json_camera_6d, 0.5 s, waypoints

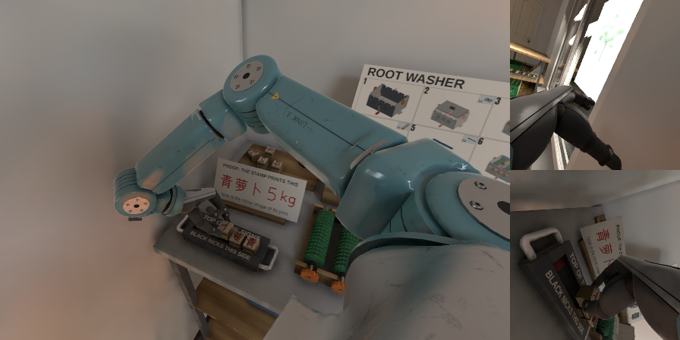R -80 134 584, 53 78 34, 43 -59 68, 13, tips 15 27 124, 16 67 125, 6 45 63. L -412 436 204, -82 -3 58, 54 -42 73, 96, tips 15 12 123, 21 -106 124, 4 -106 125. Base. Head -50 41. Camera 547, 0 -76 -65
{"right": {"position": [-0.080, 0.134, 0.584], "rotation": [-0.731, 0.212, 0.648, 0.434, -0.587, 0.683], "gripper": 0.013, "thumb": [0.015, 0.027, 0.124], "index": [0.016, 0.067, 0.125], "middle": [0.006, 0.045, 0.063]}, "left": {"position": [-0.412, 0.436, 0.204], "rotation": [-0.220, -0.906, -0.363, 0.535, -0.423, 0.731], "gripper": 0.096, "thumb": [0.015, 0.012, 0.123], "index": [0.021, -0.106, 0.124], "middle": [0.004, -0.106, 0.125]}, "base": [0.000, 0.000, 0.000], "head": [-0.880, 0.709]}

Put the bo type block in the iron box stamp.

{"right": {"position": [-0.079, 0.143, 0.589], "rotation": [-0.727, 0.203, 0.656, 0.446, -0.587, 0.676], "gripper": 0.000, "thumb": [0.017, 0.045, 0.119], "index": [0.018, 0.048, 0.120], "middle": [0.007, 0.045, 0.063]}, "left": {"position": [-0.412, 0.436, 0.204], "rotation": [-0.220, -0.905, -0.363, 0.536, -0.423, 0.731], "gripper": 0.096, "thumb": [0.015, 0.012, 0.123], "index": [0.021, -0.106, 0.124], "middle": [0.004, -0.106, 0.125]}, "base": [0.000, 0.000, 0.000], "head": [-0.879, 0.709]}
